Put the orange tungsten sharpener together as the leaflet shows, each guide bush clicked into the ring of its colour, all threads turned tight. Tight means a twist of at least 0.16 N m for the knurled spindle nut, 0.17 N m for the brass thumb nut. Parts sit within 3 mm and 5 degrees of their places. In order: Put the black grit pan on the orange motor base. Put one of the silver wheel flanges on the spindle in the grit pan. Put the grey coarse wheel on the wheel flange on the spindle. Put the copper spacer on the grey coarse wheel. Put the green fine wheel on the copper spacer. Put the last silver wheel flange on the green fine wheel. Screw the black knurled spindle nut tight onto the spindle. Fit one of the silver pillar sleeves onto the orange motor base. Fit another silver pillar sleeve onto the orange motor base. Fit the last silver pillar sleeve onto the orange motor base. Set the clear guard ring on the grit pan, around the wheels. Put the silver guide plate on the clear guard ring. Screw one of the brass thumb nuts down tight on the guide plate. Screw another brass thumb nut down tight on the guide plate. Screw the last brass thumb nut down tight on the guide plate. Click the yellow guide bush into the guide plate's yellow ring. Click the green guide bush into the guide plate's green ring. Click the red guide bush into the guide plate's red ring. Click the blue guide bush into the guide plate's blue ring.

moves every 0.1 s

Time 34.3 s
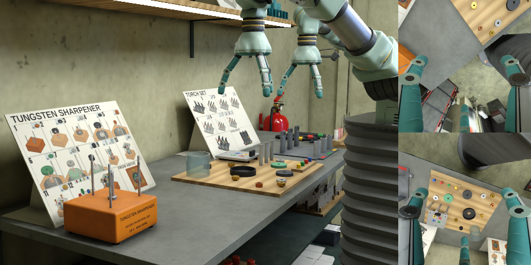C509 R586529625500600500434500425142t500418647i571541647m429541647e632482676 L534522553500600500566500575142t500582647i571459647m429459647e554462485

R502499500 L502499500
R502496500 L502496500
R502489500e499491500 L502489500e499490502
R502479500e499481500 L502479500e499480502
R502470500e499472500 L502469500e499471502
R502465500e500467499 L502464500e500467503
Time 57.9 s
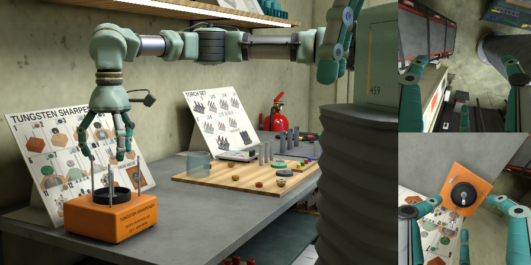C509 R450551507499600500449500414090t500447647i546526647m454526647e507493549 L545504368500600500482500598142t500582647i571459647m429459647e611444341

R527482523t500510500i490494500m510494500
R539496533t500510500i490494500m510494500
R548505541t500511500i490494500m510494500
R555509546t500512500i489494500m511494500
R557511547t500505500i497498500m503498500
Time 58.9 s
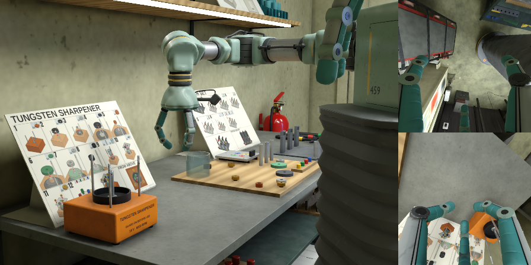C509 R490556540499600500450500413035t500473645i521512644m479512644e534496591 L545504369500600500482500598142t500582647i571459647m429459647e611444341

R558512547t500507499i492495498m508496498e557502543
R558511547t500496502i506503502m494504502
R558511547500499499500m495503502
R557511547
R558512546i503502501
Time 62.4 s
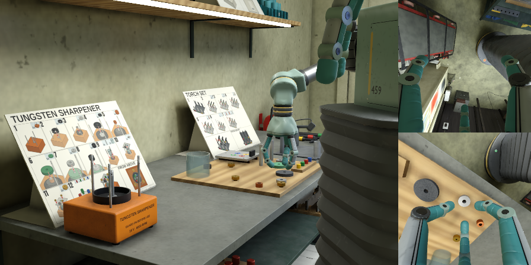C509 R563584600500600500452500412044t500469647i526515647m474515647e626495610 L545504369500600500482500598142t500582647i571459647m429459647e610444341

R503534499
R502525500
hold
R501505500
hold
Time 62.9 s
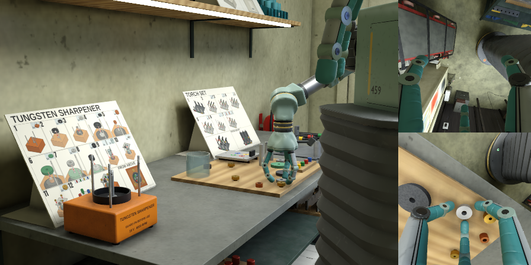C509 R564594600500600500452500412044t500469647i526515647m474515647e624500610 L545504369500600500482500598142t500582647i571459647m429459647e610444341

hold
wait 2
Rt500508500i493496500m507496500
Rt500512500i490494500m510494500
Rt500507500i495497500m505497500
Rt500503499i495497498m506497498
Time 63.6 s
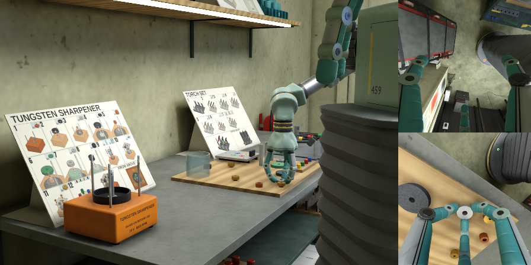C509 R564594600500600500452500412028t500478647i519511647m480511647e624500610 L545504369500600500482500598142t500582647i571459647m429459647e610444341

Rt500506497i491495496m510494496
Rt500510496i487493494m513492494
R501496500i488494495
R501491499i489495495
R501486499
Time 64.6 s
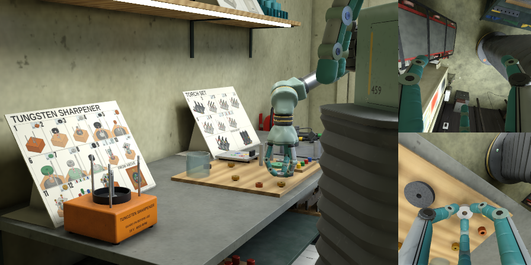C509 R564589600500600500452500412025t500479646i518510646m482510646e625497610 L545504369500600500482500598142t500582647i571459647m429459647e610444341

hold
R496492495
R488485489
R474480478
R462479468
R452479460
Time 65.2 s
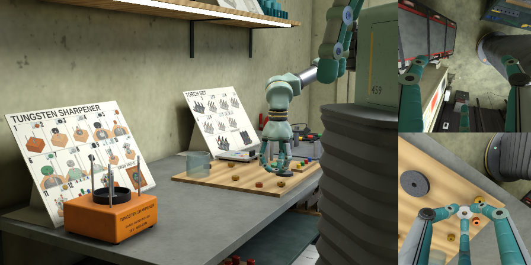C509 R557584595500600500452500412025t500479646i518510646m482510646e619497612 L545504369500600500482500598142t500582647i571459647m429459647e610444341

R448479456500501500500e438507511
R447478456e432508507
R447478456
R447478456
R447478455
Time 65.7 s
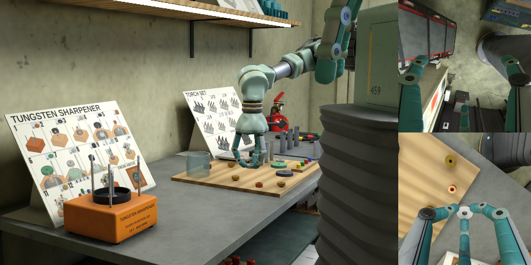C509 R535576577500600500451500413025t500479646i518510646m482510646e592499615 L545504369500600500482500598142t500582647i571459647m429459647e610444341

R447478455499501500500
R447478455
R447478455
R447478455
R447477456e432488470 Le498500500
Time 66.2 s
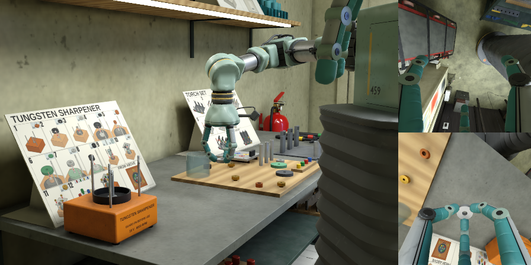C509 R513568559500600500450500413025t500480646i518510646m482510646e562497609 L545504369500600500482500598142t500582647i571459647m429459647e610444341

R448478456500501501500i489496495m511492494
R447477456
R448478456
R447478455
R447478455
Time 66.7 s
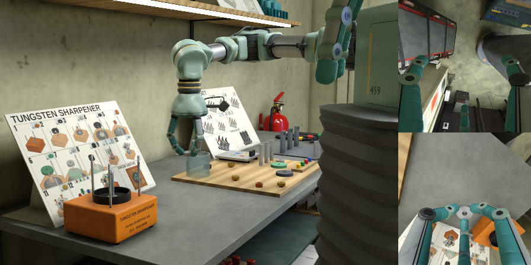C509 R491559541500600500449500414025t500479646i517510646m481510646e537492594 L545504369500600500482500598142t500582647i571459647m429459647e610444341

R447478455
R447478456500501501500
R448479456
R448480457e460487440
R451486459
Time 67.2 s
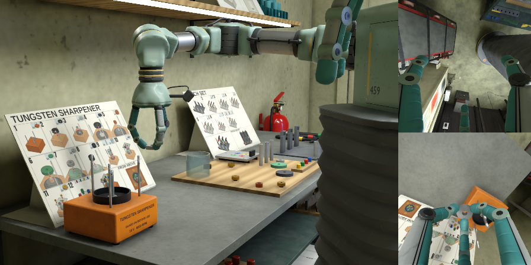C509 R469551523500600500449500414025t500479646i517510646m481510646e519487573 L545504369500600500482500598142t500582647i571459647m429459647e611444341

R454494461
R457506464500501501500
R461516468i490495496
R471523476
R483526486
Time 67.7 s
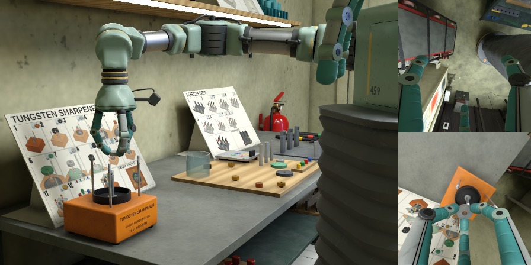C509 R451554509500600500448500415025t500479646i517510646m481510646e508489551 L545504368500600500482500598142t500582647i571459647m429459647e611444341

R493520494
hold
hold
R501499502500500500500
hold
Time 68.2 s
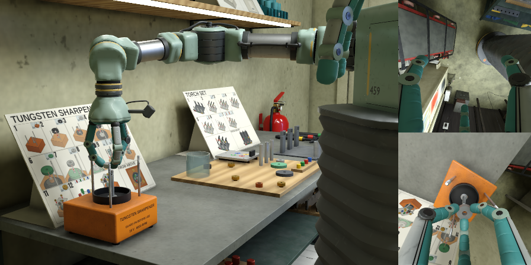C509 R449559507499600500448500415025t500479646i518510646m481510646e507492548 L545504369500600500482500598142t500582647i571459647m429459647e611444341

R501499501
hold
hold
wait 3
R502498501
R502498502
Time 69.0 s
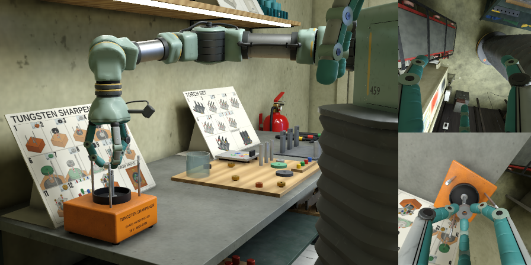C509 R449559507500600500448500415025t500479646i517510646m481510646e507492547 L545504368500600500482500598142t500582647i571459647m429459647e611444341

hold
hold
hold
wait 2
Ri491495496m513493494
hold
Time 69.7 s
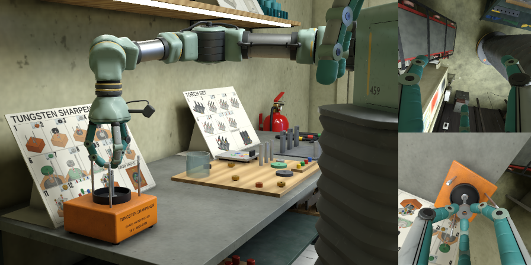C509 R449559507500600500448500415025t500479646i518510646m481510646e507492548 L545504368500600500482500598142t500582647i571459647m429459647e611444341

hold
R502500501
R503502501
R503504501
R502504501
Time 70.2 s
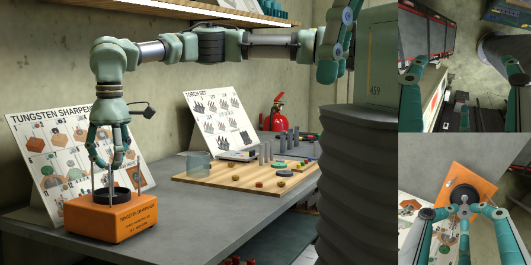C509 R449560507500600500448500415025t500479646i518510646m482510646e507492548 L545504368500600500482500598142t500582647i571459647m429459647e611444341

R501504501
R501504500
R501505500
R502504500
R502503501
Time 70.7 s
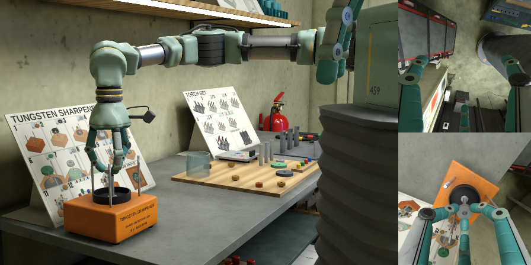C509 R449562507500600500448500415025t500479646i518510646m482510646e507494548 L545504368500600500482500598142t500582647i571459647m429459647e611444341

hold
hold
hold
hold
R502507501
R501515501
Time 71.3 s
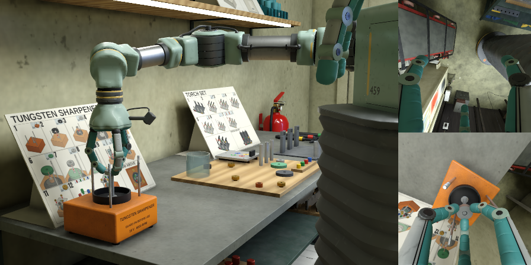C509 R449563507500600500448500415025t500479646i518510646m482510646e507494548 L545504368500600500482500598142t500582647i571459647m429459647e611444341

R501525501
R501528501
R502526501
R502522501m512492494
R502516501
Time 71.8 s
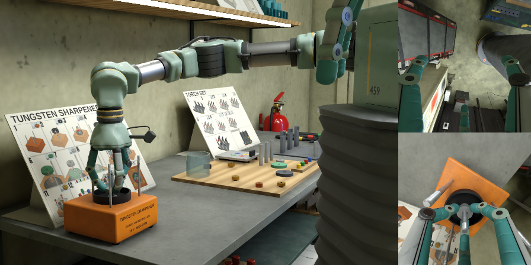C509 R449575507500600500448500415025t500480646i518510646m482510646e507501547 L545504368500600500482500598142t500582647i571459647m429459647e611444341

R501510501
R501505501
hold
R502500500
hold
hold
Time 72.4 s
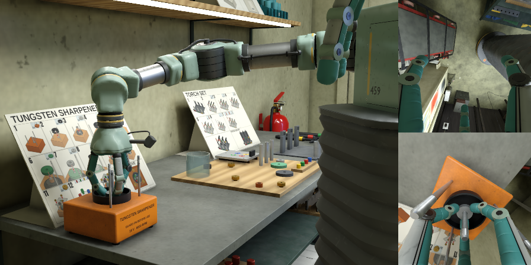C509 R449577507500600500448500415025t500480646i518510646m482510646e507503546 L545504368500600500482500598142t500582647i571459647m429459647e611444341

hold
Rt500504498i495498498m506496497
Rt500501500i499500500m501500500
Rt500499500i501501500m499501500
Rt500497500i503501500m498501500
Rt500496500i504502500m497502500
R501499501t500495500i505503500m496502500
Rt500496500m496502500
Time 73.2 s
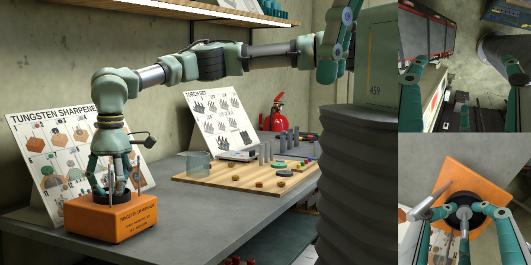C509 R449577507500600500448500415034t500475646i522512646m478512646e507503546 L545504368500600500482500598142t500582647i571459647m429459647e611444341

Rt500497500i503503500
Ri502502501m499501500
Ri502502501
R501492501i503502501
R501480500
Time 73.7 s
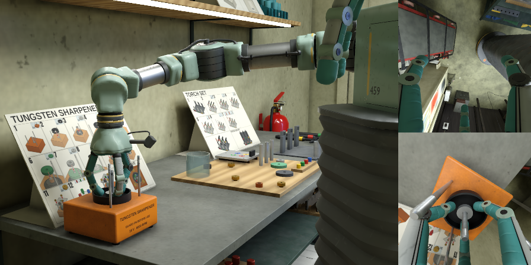C509 R449576507500600500448500415040t500472646i525514647m476514646e507503546 L545504368500600500482500598142t500582647i571459647m429459647e611444341

R501462500i502502501
R502446501i500501500
R505438504t500491500i507504500m492505500
R510441509t500484500i512507499m486508500
R519453518500499500500t500486500
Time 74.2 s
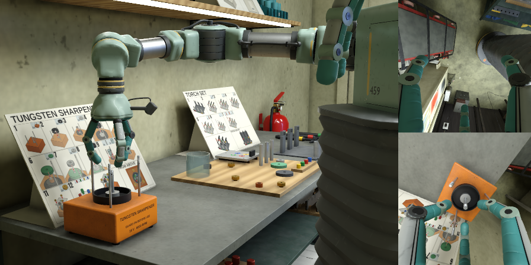C509 R451555508499600500448500415061t500461647i533519647m467519647e508491550 L545504368500600500482500598142t500582647i571459647m429459647e611444341

R529468528500497499500i507504500
R534482534500496499500
R533491533500496499500
R533498532500496500500
R536503534500496500500
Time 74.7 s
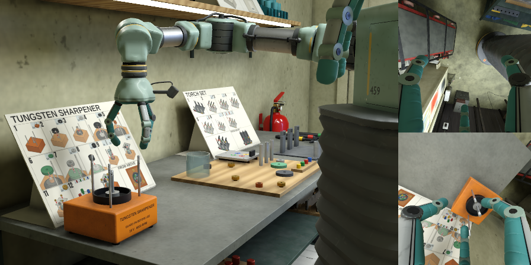C509 R462549519500600500452500412072t500456646i538522647m462522646e515485566 L545504369500600500482500598142t500582647i571459647m429459647e611444341

R542507539500496500500
R547508545500496499500
R551509549500495499500
R553509551500495499500
R554510551500495500500
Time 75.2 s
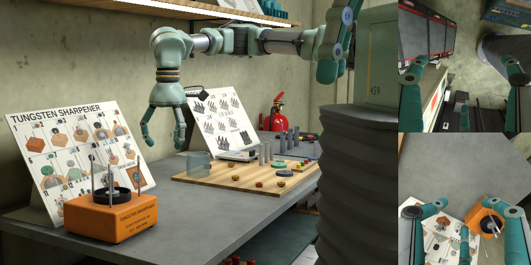C509 R482553539500600500458500409072t500456646i538522647m462522646e530488587 L545504369500600500482500598142t500582647i571459647m429459647e611444341

R553510550500495500500
R553510550500495499500
R553510550500494499500
R553510550500495499500
R553510550500495500500
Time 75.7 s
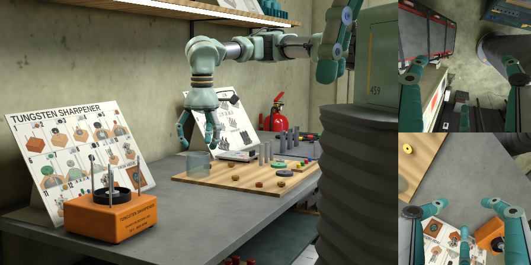C509 R503558560500600500465500406072t500456646i538522647m462522646e554493605 L545504369500600500482500598142t500582647i571459647m429459647e610444341

R553510550500495500500
R553510550500495500500
R553510550500494499500
R553509549501494499500e572516512
R553509549501494499500e571516507
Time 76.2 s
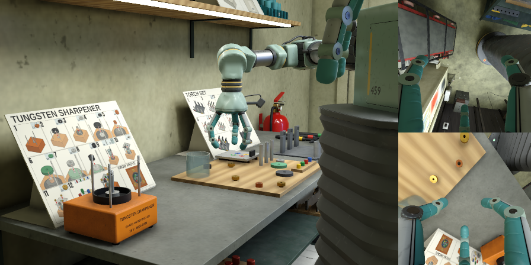C509 R525562580500600500472500404072t500456646i538522647m462522646e583498614 L545504369500600500482500598142t500582647i571459647m429459647e610444341

R553510549501495500500e572515502
R553510549500495500500e570511497
R553510550500495500500
R553509550500495500500
R553510550501495500500
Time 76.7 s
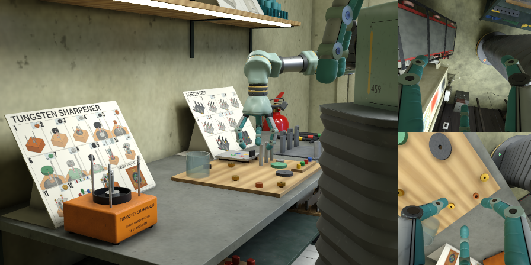C509 R546567600500600499479499402072t500456646i538522647m462522646e612503613 L545504369500600500482500598142t500582647i571459647m429459647e610444341

R553510550501495500500e556498485
R553510550501495500500e550497484
R551510547500495500500e544496484
R546512543500495500500e534498486
R537515534500496500500
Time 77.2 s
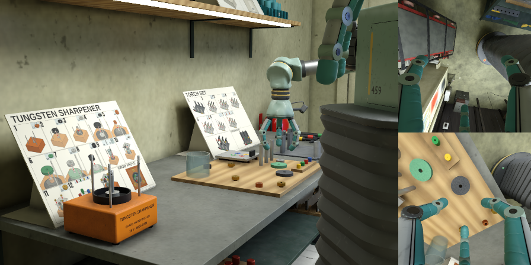C509 R566572620500600499487499401072t500456646i538522647m462522646e633501607 L545504369500600500482500598142t500582647i571459647m429459647e610444341

R525521523
R514520512
R506514504
hold
hold
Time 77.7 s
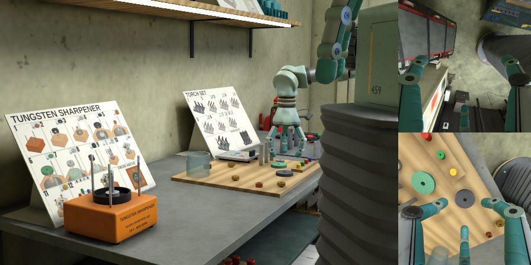C509 R570578624500600499488499401072t500456646i538522647m462522646e636503605 L545504369500600500482500598142t500582647i571459647m429459647e610444341

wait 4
R501499500
hold
R501499499
hold
hold
hold
R500510499
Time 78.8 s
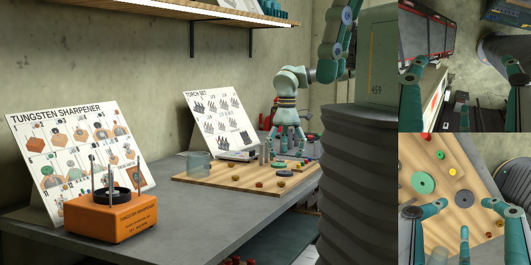C509 R570578624500600500488500401072t500456646i538522647m462522646e636503605 L545504369500600500482500598142t500582647i571459647m429459647e610444341

R500522499
R500535499e495520500
R501540499e495523499
R501535499e495521499
R501526499e496516499
